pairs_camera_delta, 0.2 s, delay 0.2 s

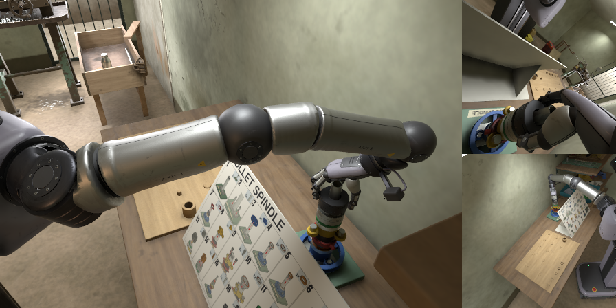R 217 94 696, 1 78 63, -87 -30 38, 57, tips 13 4 105, 20 74 106, 5 74 105, -8 33 55. Base. Camera 730, -1 -78 -62

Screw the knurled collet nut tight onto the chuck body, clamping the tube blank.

position x=+1 y=+0 z=+0 rotation rx=+0.3 ry=+29.1 rz=+23.3 grip=-18 thumb thumb_x=+0 thumb_y=+3 thumb_z=+0 index index_x=-1 index_y=-2 index_z=+0 middle middle_x=+0 middle_y=-3 middle_z=+0 ring ring_x=+0 ring_y=+0 ring_z=+0 | base forward=+0 left=+0 turn_left=+0.0
